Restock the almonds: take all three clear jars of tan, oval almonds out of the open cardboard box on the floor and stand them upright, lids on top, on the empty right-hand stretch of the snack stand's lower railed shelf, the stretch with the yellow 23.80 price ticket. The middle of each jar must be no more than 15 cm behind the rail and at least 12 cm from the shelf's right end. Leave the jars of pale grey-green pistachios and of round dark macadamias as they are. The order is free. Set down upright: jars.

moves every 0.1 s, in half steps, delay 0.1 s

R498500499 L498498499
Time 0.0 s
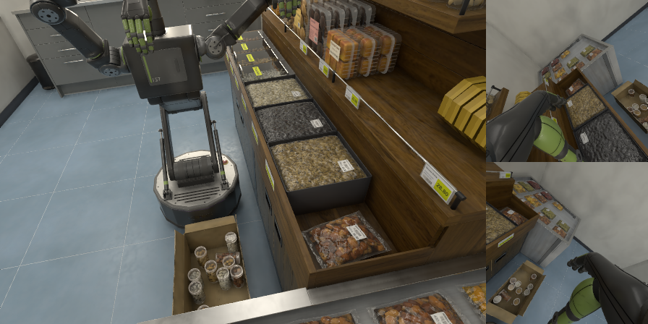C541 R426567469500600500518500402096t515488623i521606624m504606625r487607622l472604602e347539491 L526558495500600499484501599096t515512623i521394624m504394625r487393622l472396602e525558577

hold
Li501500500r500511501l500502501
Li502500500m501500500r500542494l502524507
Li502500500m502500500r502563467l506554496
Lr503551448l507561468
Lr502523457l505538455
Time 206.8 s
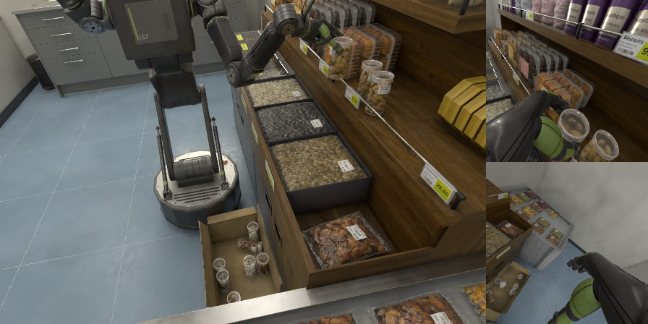C541 R426523469500600500518500402096t515488623i521606624m504606625r487607622l472604602e347495492 L574583483577560480474502403050t514487625i525421626m506425626r490457557l478458551e490611503

hold
hold
hold
hold
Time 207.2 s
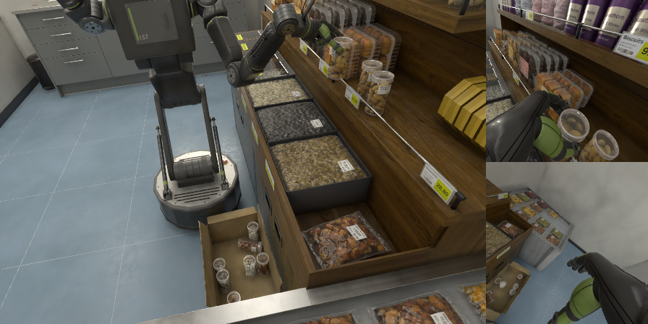C541 R426523469500600500518500402096t515488623i521606624m504606625r487607622l472604602e347495491 L574583483577560480474502404050t514487625i525421626m506425626r490457557l478458551e490611503

hold
hold
hold
hold
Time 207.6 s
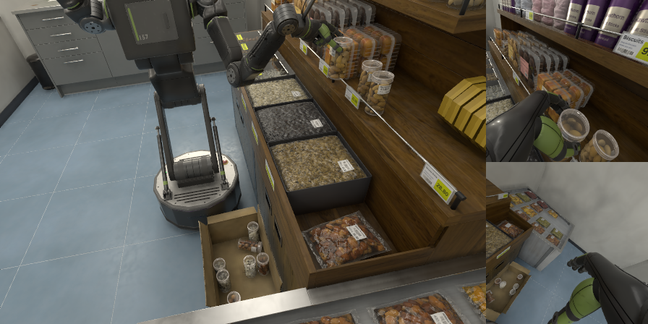C541 R426523469500600500518500402096t515488623i521606624m504606625r487607622l472604602e347495491 L574583483577560480474502404050t514487625i525421626m506425626r490457557l478458551e490611503

hold
hold
hold
hold
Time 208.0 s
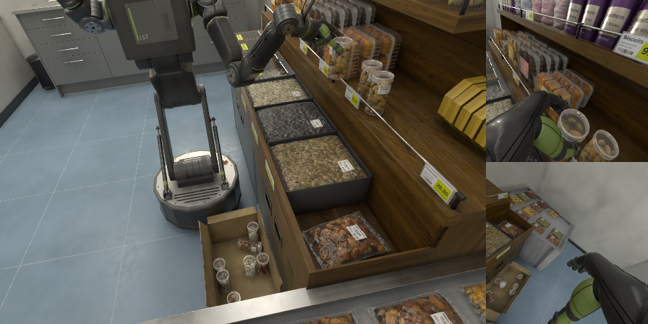C541 R426523469500600500518500402096t515488623i521606624m504606625r487607622l472604602e347495491 L574583483577560480474502404050t514487625i525421626m506425626r490457557l478458551e490611503

hold
hold
hold
hold
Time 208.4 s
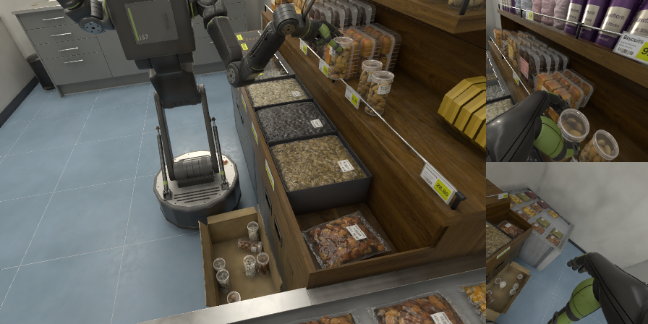C541 R426523469500600500518500402096t515488623i521606624m504606625r487607622l472604602e347495491 L574583483577560480474502404050t514487625i525421626m506425626r490457557l478458551e490611503

hold
hold
hold
hold
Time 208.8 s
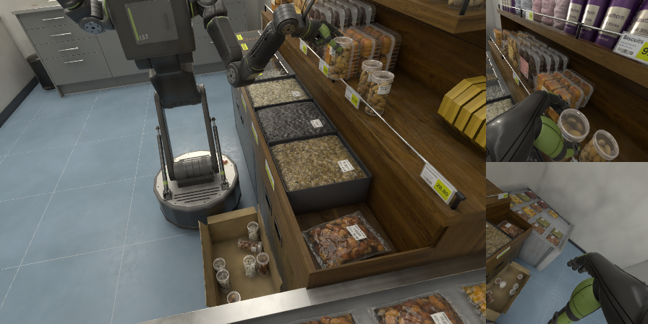C541 R426523469500600500518500402096t515488623i521606624m504606625r487607622l472604602e347495491 L574583483577560480474502404050t514487625i525421626m506425626r490457557l478458551e490611503

hold
hold
hold
hold
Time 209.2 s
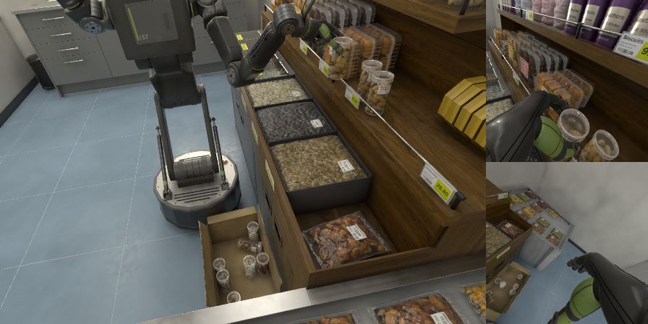C541 R426523469500600500518500402096t515488623i521606624m504606625r487607622l472604602e347495491 L574583483577560480474502404050t514487625i525421626m506425626r490457557l478458551e490611503

hold
hold
hold
L507496505500496500500
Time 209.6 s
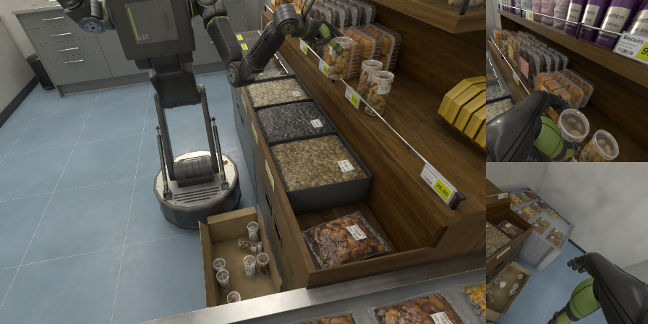C541 R426523469500600500518500402096t515488623i521606624m504606625r487607622l472604602e347495491 L574583483577560480474502404050t514487625i525421626m506425626r490457557l478458551e490611503

L517496507501492498500
L526496511499486497500
L532496511500482496500
L540494512500476496500
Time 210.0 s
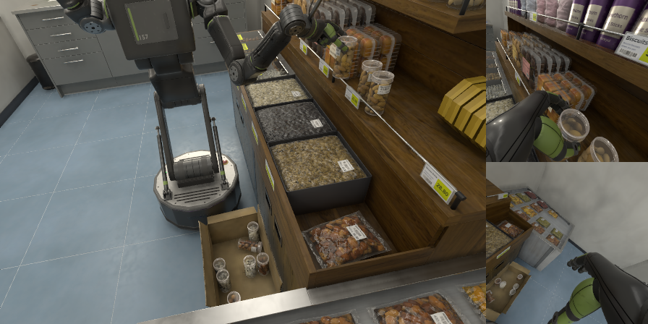C541 R426523469500600500518500402096t515488623i521606624m504606625r487607622l472604602e347495491 L579583485579560486482502402050t514487625i525421626m506425626r490457557l478458551e493609502

L547498513500472496500
L544508514500476496500
L536520512502482496500
L520528508
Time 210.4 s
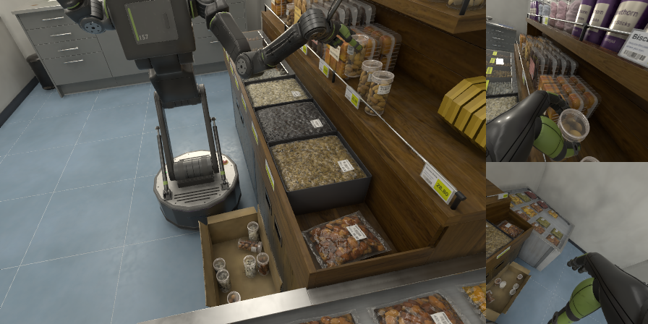C541 R426523469500600500518500402096t515488623i521606624m504606625r487607622l472604602e347495491 L590586488582557503501503400050t514487625i525421626m506425626r490457557l478458551e501602501

L505532504
L495530502498500499500
L495526502
L497520503
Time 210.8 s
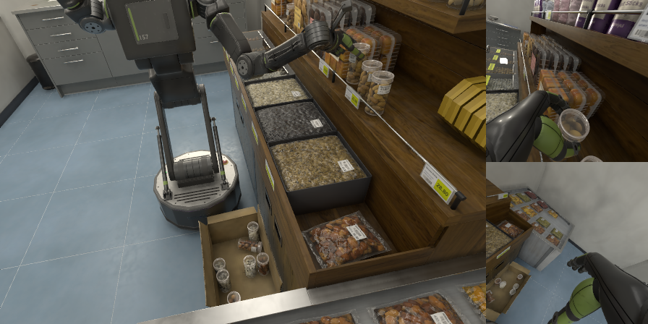C541 R426523469500600500518500402096t515488623i521606624m504606625r487607622l472604602e347495491 L591593488582557503503502400050t514487625i525421626m506425626r490457557l478458551e501604502

L497518501
L497514501
L497510501
L497508503
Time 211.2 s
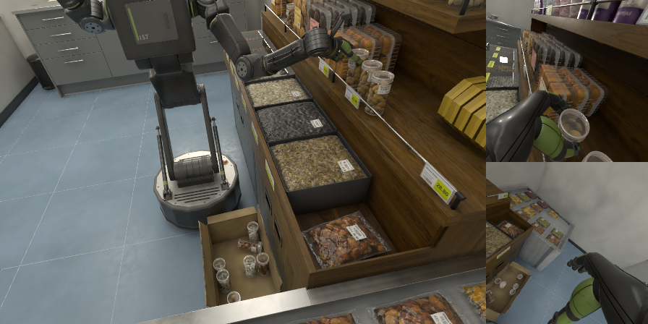C541 R426523469500600500518500402096t515488623i521606624m504606625r487607622l472604602e347495492 L591597488582557503502502400050t514487625i525421626m506425626r490457557l478458551e500606504

L497506503
hold
hold
hold
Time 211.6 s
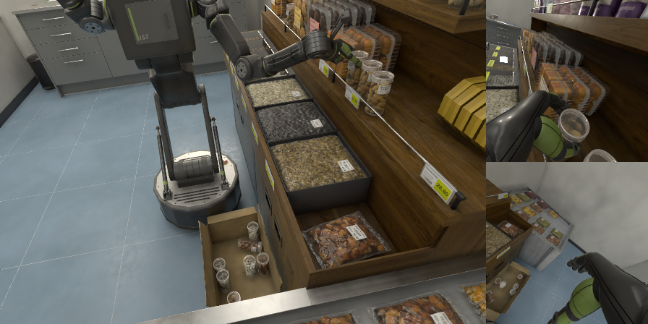C541 R426523469500600500518500402096t515488623i521606624m504606625r487607622l472604602e347495491 L591599488582557503502502400050t514487625i525421626m506425626r490457557l478458551e499607504

hold
hold
hold
hold
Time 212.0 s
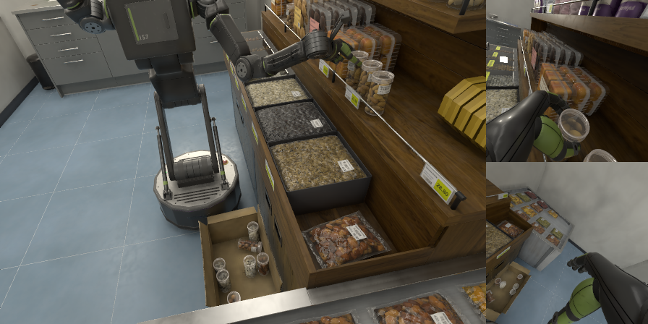C541 R426523469500600500518500402096t515488623i521606624m504606625r487607622l472604602e347495491 L591599488582557503502502400050t514487625i525421626m506425626r490457557l478458551e499607504

hold
hold
hold
hold
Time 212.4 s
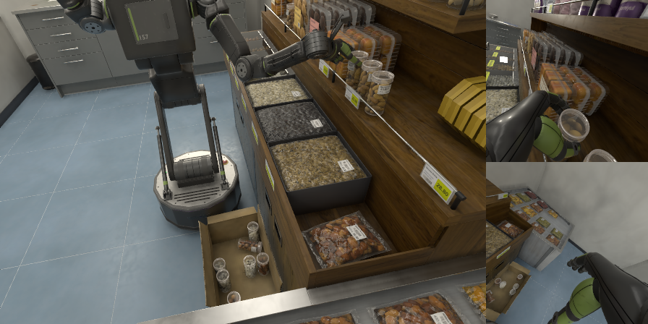C541 R426523469500600500518500402096t515488623i521606624m504606625r487607622l472604602e347495491 L591599488582557503502502400050t514487625i525421626m506425626r490457557l478458551e499607504

hold
hold
hold
hold
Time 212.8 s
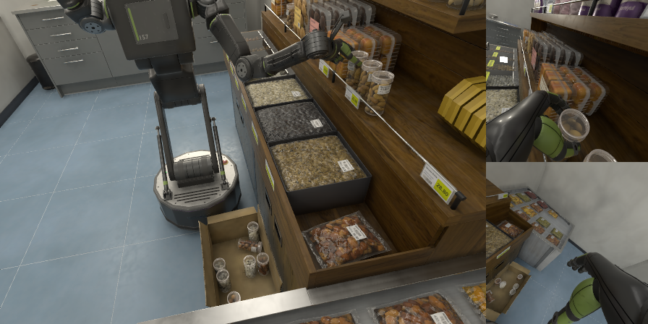C541 R426523469500600500518500402096t515488623i521606624m504606625r487607622l472604602e347495491 L591599488582557503502502400050t514487625i525421626m506425626r490457557l478458551e499607504

hold
hold
hold
hold
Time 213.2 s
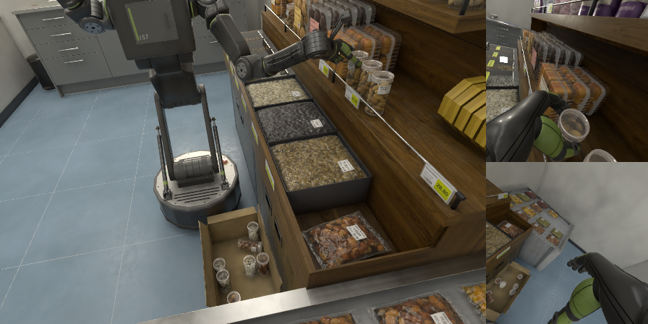C541 R426523469500600500518500402096t515488623i521606624m504606625r487607622l472604602e347495491 L591599488582557503502502400050t514487625i525421626m506425626r490457557l478458551e499607504

hold
hold
hold
hold
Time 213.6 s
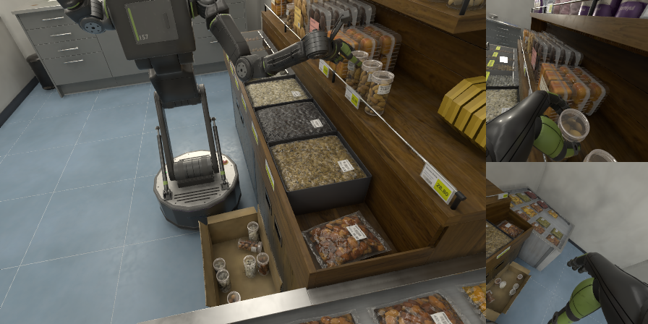C541 R426523469500600500518500402096t515488623i521606624m504606625r487607622l472604602e347495491 L591599488582557503502502400050t514487625i525421626m506425626r490457557l478458551e499607504

hold
hold
hold
hold
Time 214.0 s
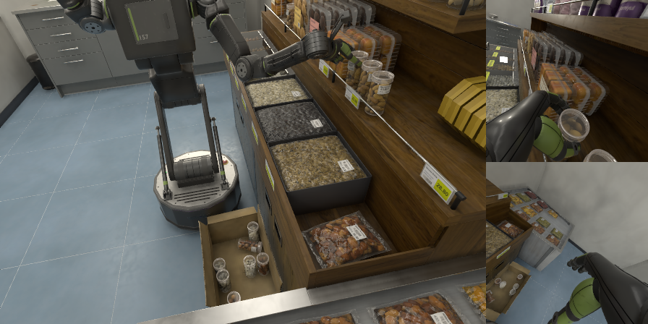C541 R426523469500600500518500402096t515488623i521606624m504606625r487607622l472604602e347495491 L591599488582557503502502400050t514487625i525421626m506425626r490457557l478458551e499607504

L497498501
L497500501
L497502501
hold
L497498503
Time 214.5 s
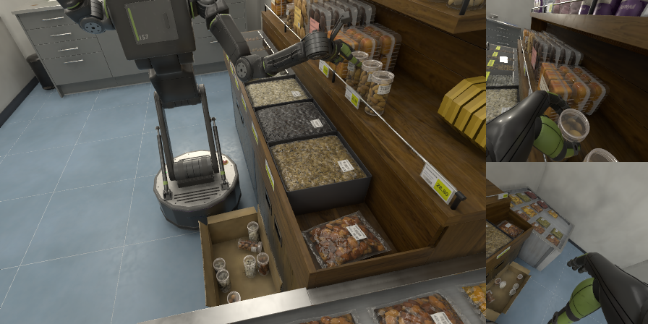C541 R426523469500600500518500402096t515488623i521606624m504606625r487607622l472604602e347495491 L591599488582557503502502400050t514487625i525421626m506425626r490457557l478458551e499607504

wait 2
L497498501
Lt501477496i498512498m500510497r500499499
Lt500492499i499504499m500504499r500500499
Lt500501500i500499500m500499500r500501500
Lt500503500i500497500m500497500r500500501
Lt500504500i500495500m500495500
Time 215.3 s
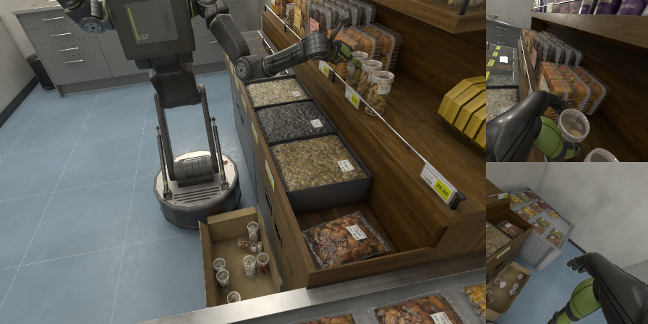C541 R426523469500600500518500402096t515488623i521606624m504606625r487607622l472604602e347495491 L591599488582557503502502400052t515489624i524420625m507424626r490458556l478458551e499607504

Lt500508500i500490500m500487500r500502503l501502502
Lt500505500i500494500m500486499r500503504l501503503
Lt500502500i499498500m499488499r500503504l500502505
Lm499492499r500500505
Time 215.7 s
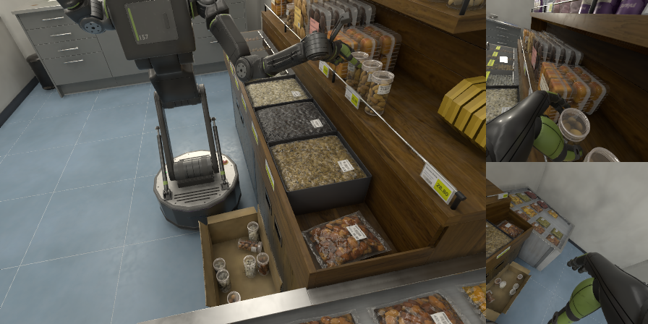C541 R426523469500600500518500402096t515488623i521606624m504606625r487607622l472604602e347495491 L591600488582557503502502400069t515496625i525411625m507413626r490460559l479460553e499607504

L492496503t500499500m500496499l501500503
L486496503r500499503l501500502
L478496502m501500500r500500502
L467494502m500501501r500500502l500500502
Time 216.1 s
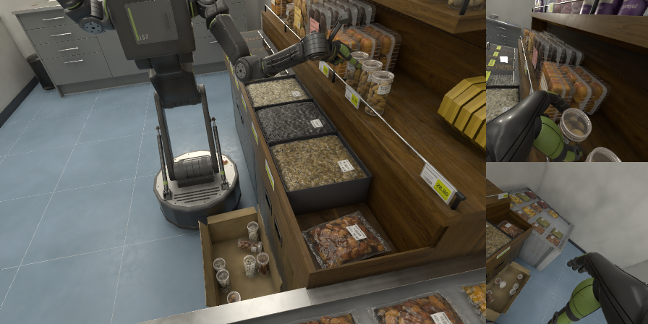C541 R426523469500600500518500402096t515488623i521606624m504606625r487607622l472604602e347495492 L589600488582557503503502400070t515495624i524412625m506407624r490460564l479461558e497608504

L454488501m500502501
L442482498500502500500m500502501e461514490
L433476494500506500500m500503500
L428476490500512500500m500503500
